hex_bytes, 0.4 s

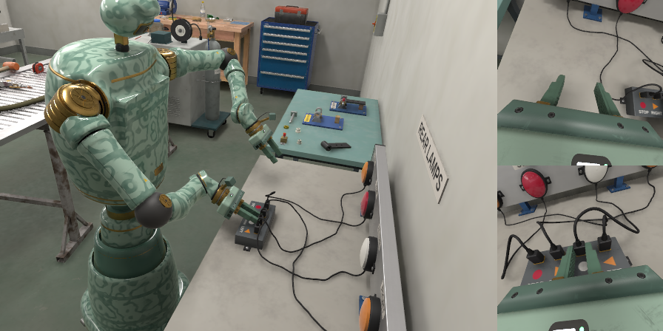R 68 730 955, 88 40 -26, -27 -2 -96, 20. L 145 657 1248, 67 71 -24, -34 1 -94, 56. Base. Camera 792, 3 49 87, 100 -6 0

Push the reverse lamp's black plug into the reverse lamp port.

7BC80081F800800800FFF7FF8007FB8008008007D87FC7FE7FD
